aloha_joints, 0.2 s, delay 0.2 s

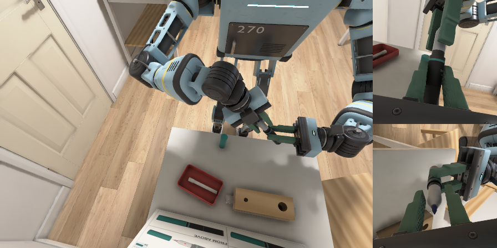R joints 86 28 -55 108 -98 75 -131, 476 -1 144, 2 66 -75, -32 71 62, 29. L joints 53 31 -35 99 -61 56 -75, 475 37 109, -1 -100 -3, -100 1 -1, 22. Torso joints 398. Base. Camera 788 -142 614, -51 -15 -85, -18 98 -6
[0.930, 0.533, -0.616, 1.720, -1.060, 0.982, -1.301, 0.20, 1.497, 0.496, -0.965, 1.891, -1.704, 1.313, -2.282, 0.26, 0.398, 0.000, 0.000, 0.000]

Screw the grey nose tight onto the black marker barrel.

[0.930, 0.533, -0.616, 1.720, -1.060, 0.982, -1.302, 0.00, 1.504, 0.493, -0.969, 1.887, -1.703, 1.323, -2.274, 0.00, 0.398, 0.000, 0.000, 0.000]
